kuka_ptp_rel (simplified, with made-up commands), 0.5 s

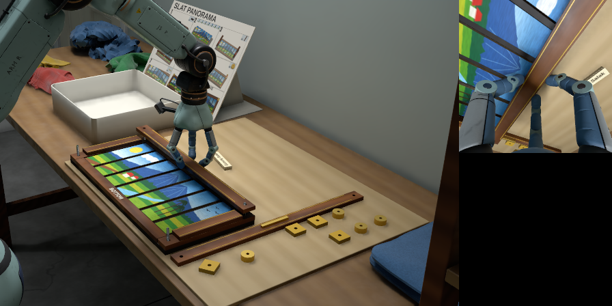R joints 0 23 97 0 51 0, 480 6 864, -3 1 -100, 100 1 -3, 39, tips 0 -30 147, 23 14 145, -21 13 145. Torso joints 177. Base. Camera -246 -1220 1561, 51 75 -43, 83 -55 2

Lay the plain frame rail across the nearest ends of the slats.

PTP_REL {A1 0.00, A2 1.43, A3 0.54, A4 0.01, A5 -1.97, A6 -0.02}
GRIP(23.6)
